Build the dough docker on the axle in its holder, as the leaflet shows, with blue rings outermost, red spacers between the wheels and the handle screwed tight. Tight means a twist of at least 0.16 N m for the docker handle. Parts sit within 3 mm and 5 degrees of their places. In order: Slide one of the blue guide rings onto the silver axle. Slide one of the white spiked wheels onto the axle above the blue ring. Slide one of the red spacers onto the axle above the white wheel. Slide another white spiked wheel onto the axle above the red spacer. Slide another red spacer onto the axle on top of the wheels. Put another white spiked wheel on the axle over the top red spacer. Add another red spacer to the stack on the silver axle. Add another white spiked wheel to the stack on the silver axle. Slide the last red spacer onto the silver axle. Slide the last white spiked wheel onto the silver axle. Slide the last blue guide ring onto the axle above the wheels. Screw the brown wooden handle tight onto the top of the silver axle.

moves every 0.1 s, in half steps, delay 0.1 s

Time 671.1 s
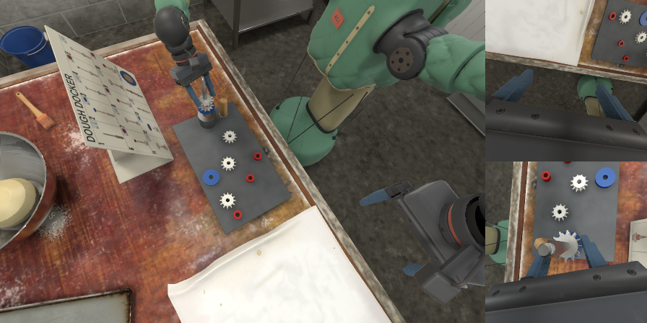C569 R482648358535586464429500430051e466586505 L569592254500600500457500590110e692556280

hold
hold
hold
R502480500
R504454499500502500500
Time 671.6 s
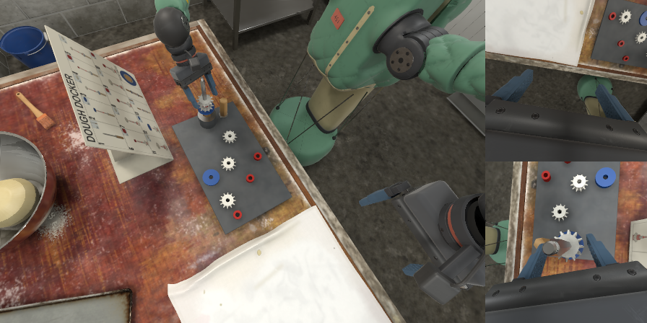C569 R482648358535586464429500430068e466586505 L569592254500600500457500590110e692556280

R512424494500506500500
R519404488500508500500e513452480
R532404476500510500500
R552424460500512500500
R569464450500512500473
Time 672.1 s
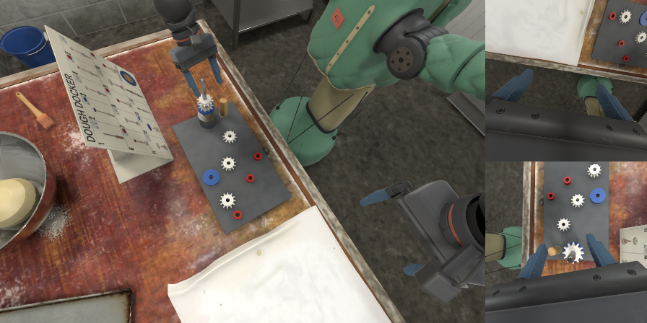C569 R488627354533586462424500435068e469575503 L570592254500600500457500590110e692556280

R578504444500512500500e512478431
R580538444500512500500e510486426
R578554446500512500500e511492423
R575558449498512500500e511498423
R573560451498512500500
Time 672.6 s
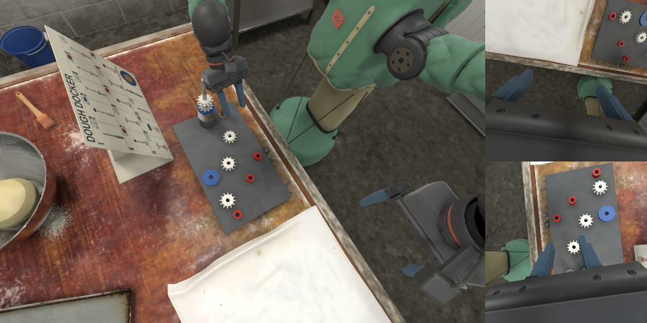C569 R507634339528587459417501444041e472568487 L569592253500600500457500590110e692556280

R573564451498512500500
R568568452500512502500
R563574457500512502500
R553580465500512500500e523504417
R538582476498512500500
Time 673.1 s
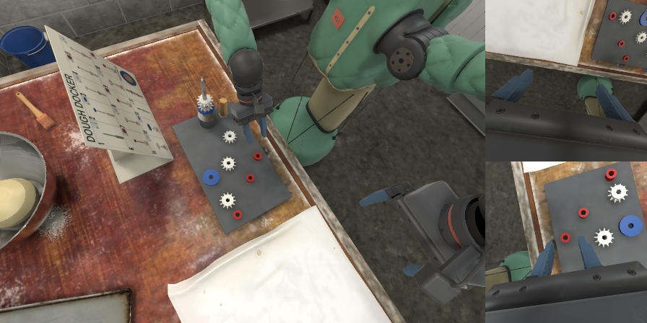C569 R525653326523587456412500453041e477565468 L569592253500600500457500590110e692556280

R522572486498510500500
R509558496
R502540500
R499520504500502502500
R501508504
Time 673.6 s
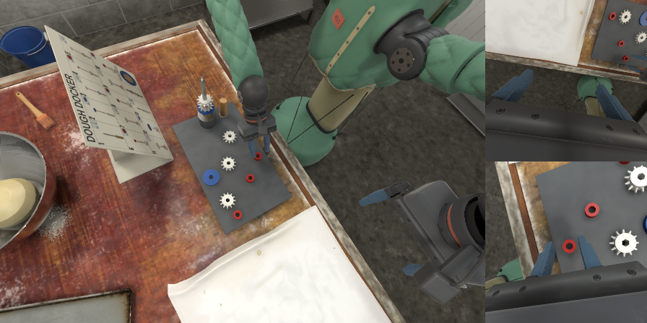C569 R529669322521586455409501458041e480567457 L569592254500600500457500590110e692555280

hold
hold
hold
R500518502
R500538500
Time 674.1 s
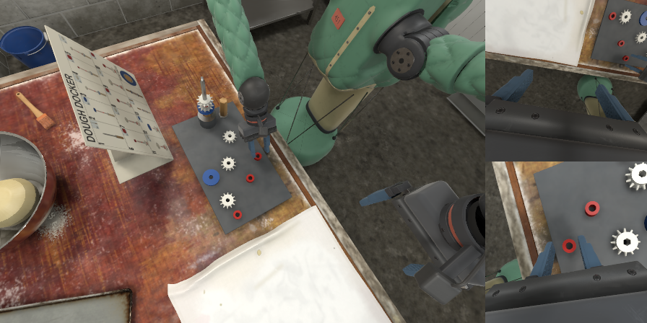C569 R529670323520587454409500459041e481567456 L569592254500600500457500590110e692555280

R500540500
R500524502
R500512502
R502502502
hold
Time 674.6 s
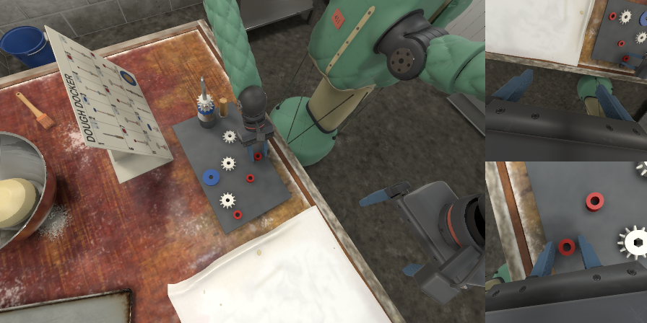C569 R529678322521587455409500459041e480570453 L569592254500600500457500590110e692556280

hold
R500498502500500500477
hold
hold
hold
hold
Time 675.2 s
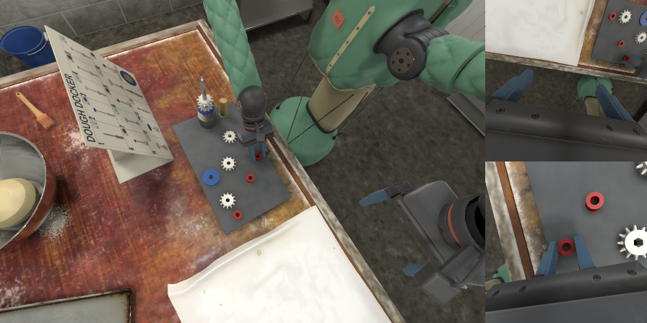C569 R529678322521587455409500459026e480571453 L569592254500600500457500590110e692555280

hold
R502496502500500500492
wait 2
R496472509
R486444515e492494525
R472420524e488488544
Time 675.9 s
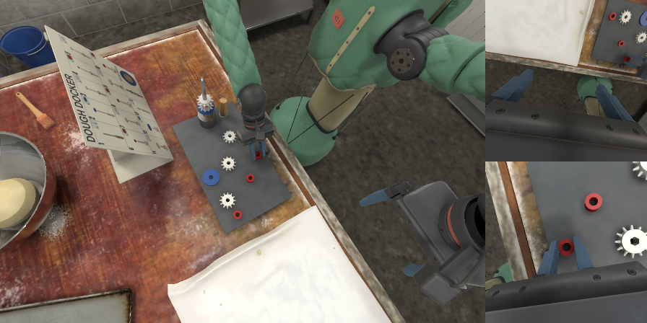C569 R528675323520587455409500459026e480570454 L569592253500600500457500590110e692556280

R462408532e483490558
R452402538e483490566
R450402540e485492566
R450400540e487494565
R450400540e488494561
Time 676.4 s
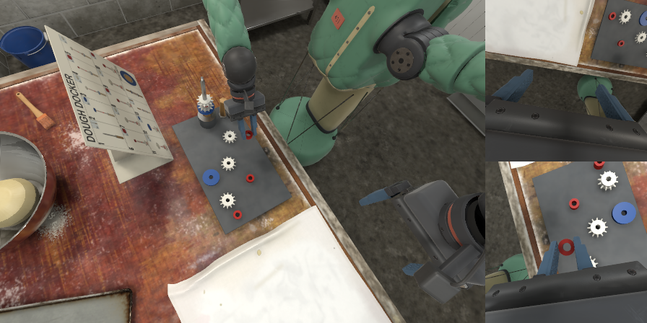C569 R517651331520587454409500459026e477563472 L569592254500600500457500590110e692556280

R450402540e491494557
R450406542e494494554
R445412545e494498554
R435418551e494502556
R430434556e492510556
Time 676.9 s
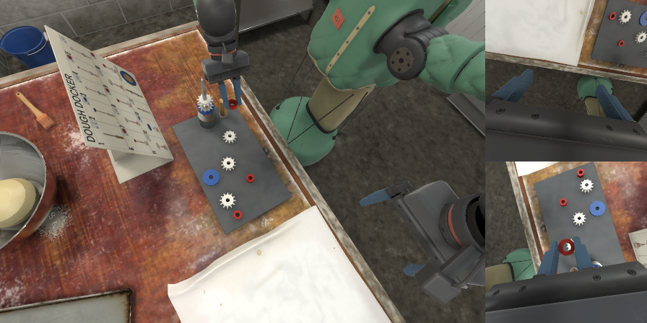C569 R502627342521587454409500459026e476559490 L569592254500600500457500590110e692556280

R425446559e491514557
R432466556e489520547
R444482549e490522537
R459492536500500500500e493518521
R472494522
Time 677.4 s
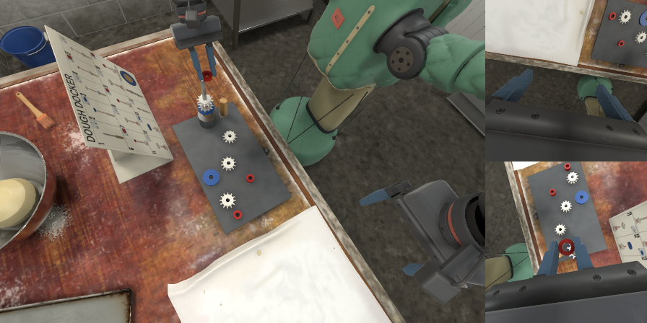C569 R485617356521587454409500459026e474561507 L569592254500600500457500590110e692556280

R487496513
hold
hold
hold
R502504502
R502510502
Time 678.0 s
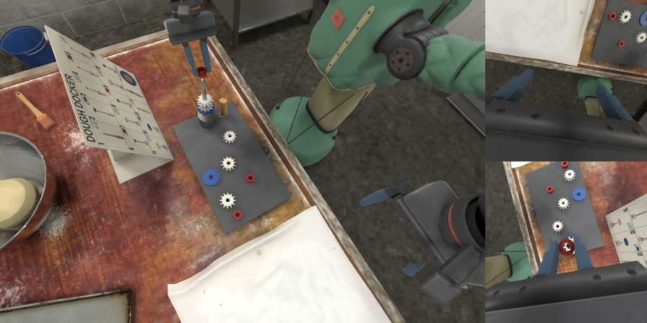C569 R482617358521587455409500459026e474562510 L569592254500600500457500590110e692556280

R502518502
R502524502
R500534502
R500542502
R502558502e487528485
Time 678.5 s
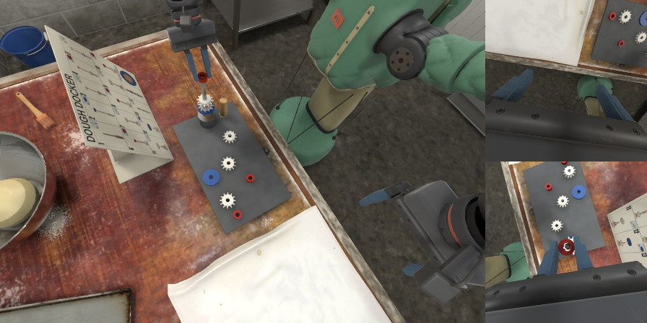C569 R482623358521587455409500459026e473565509 L569592254500600500457500590110e692556280

R503568505e487530485
R503562505e487530485
R502550502e489528485
R500534502
R502526502
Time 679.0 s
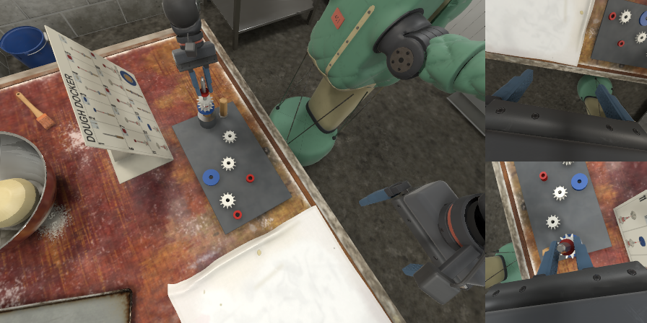C569 R482639358521587454409500459026e471571508 L569592254500600500457500590110e692556280

R502516502
R502510502
R501504504
hold
hold
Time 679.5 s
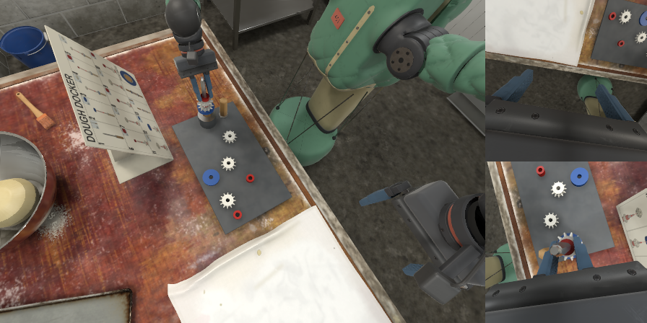C569 R482644358521587454409500459026e470573508 L569592254500600500457500590110e692556280

hold
R502496502500500500518
hold
hold
hold
R505484495
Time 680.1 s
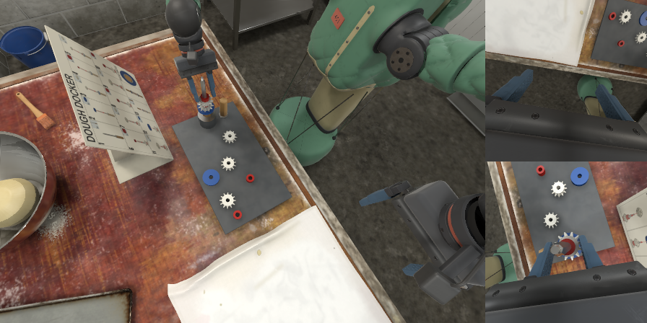C569 R482644358521587455409500459044e470573508 L569592254500600500457500590110e692556280

R510460484
R518436465
R526424447e512468439
R533436427e513472417
R534466411e510490400
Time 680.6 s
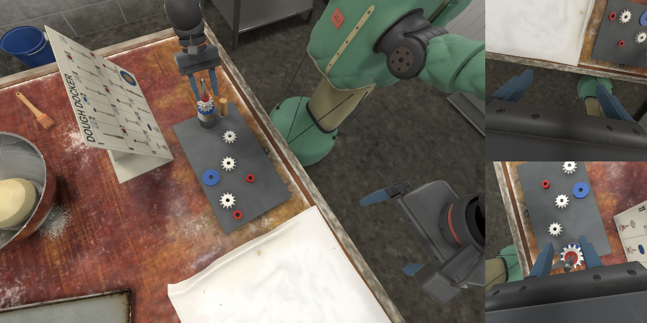C569 R486633350521587455409500459044e472567501 L569592254500600500456500590110e692556280

R532502403500508500524e513498390
R528530402498520500500e519494387
R525546409498528500500e524490393
R522554413498532502500
R522558413500534502500
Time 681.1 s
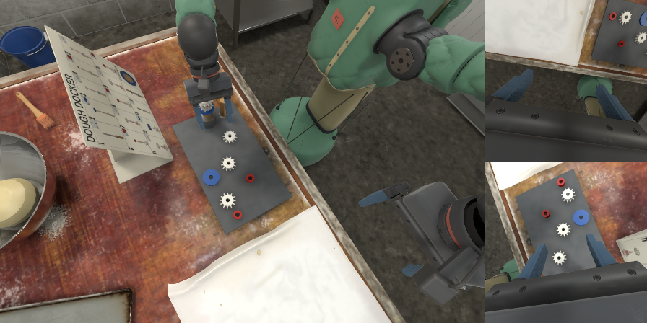C569 R493635325516587453405501470068e477562476 L569592253500600500457500590110e692556280

R519558414500534502500
R520562412498536502500
R519560414498536502500e559496376
R519562416500534502500e566502371
R518560418500534502500e569512374
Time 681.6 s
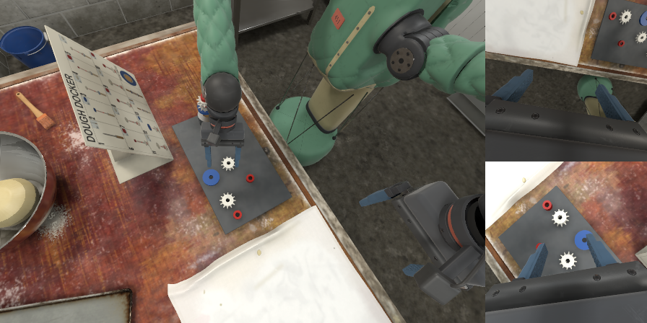C569 R499651301500587450400501500068e489558447 L569592253500600500456500590110e692556280

R516556428498530502500e564522387
R515550444498524502500e549532409
R508540465500518502500e522546437
R504532482500510500500e501554461
R499520496498504500500e493544478
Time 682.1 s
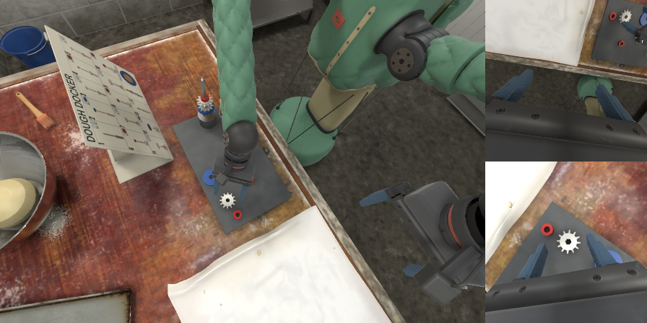C569 R503666283488587452403500524068e503560424 L569592253500600500457500590110e692555280

Re495530485
hold
hold
hold
R500522502e480554489
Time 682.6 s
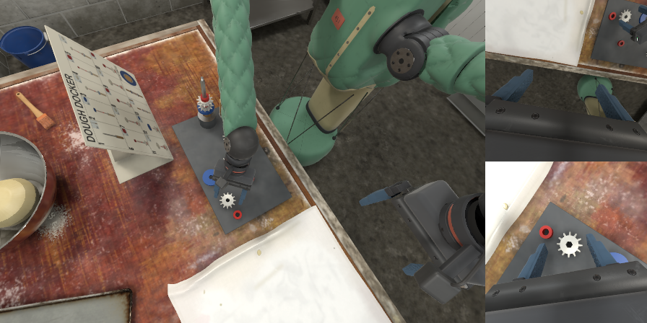C569 R503669282488587452403500526068e503563423 L569592254500600500456500590110e692555280

R498546500e472576488
R498546502
R500526500
R502510502
R503502503
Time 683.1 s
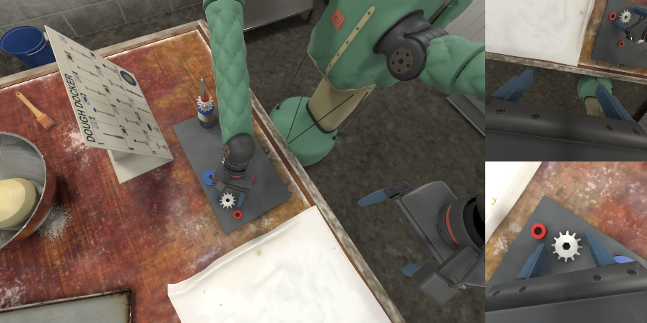C569 R502678282488587452403501526068e499571422 L569592253500600500457500590110e692555280

hold
hold
R500496502500500500476
hold
R502496502
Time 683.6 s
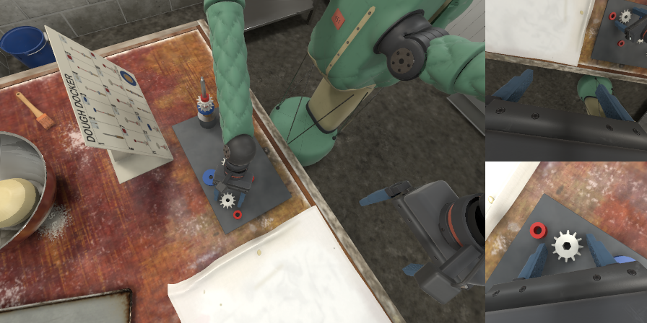C569 R502679282488587452403500526068e499572421 L569592254500600500457500590110e692555280

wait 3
R502496502500500500491
hold
hold
R497472514
R493446529
